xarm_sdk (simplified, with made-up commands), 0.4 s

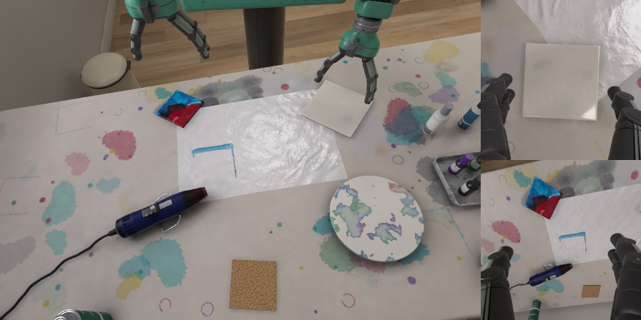R 605 -174 1013, 0 0 -100, -6 100 0, 126, tips 0 -75 146, 12 74 147, -12 74 147. L 535 228 814, 36 -18 -92, -53 -85 -4, 126, tips 0 73 145, 12 -72 147, -12 -72 147. Camera 1101 48 1439, -48 -12 -87, -6 99 -10
right.set_servo_cartesian([605.4, -174.3, 1013.3, 180.0, 0.0, -176.6])
right.set_gripper_position(850)
right.move_thumb(0.0, -74.9, 145.6)
right.move_index(11.5, 73.6, 146.7)
right.move_middle(-11.5, 73.6, 146.7)
left.set_servo_cartesian([534.8, 228.5, 814.4, -177.5, -23.4, -33.0])
left.set_gripper_position(850)
left.move_thumb(0.0, 73.5, 145.2)
left.move_index(11.5, -72.1, 146.8)
left.move_middle(-11.5, -72.1, 146.8)

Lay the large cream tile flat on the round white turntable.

right.set_servo_cartesian([605.5, -174.3, 1013.4, 180.0, 0.0, -176.6])
left.set_servo_cartesian([542.6, 223.5, 783.2, -177.1, -24.3, -34.3])
left.move_thumb(0.0, 72.9, 145.7)
left.move_index(11.5, -72.2, 146.8)
left.move_middle(-11.5, -72.2, 146.8)
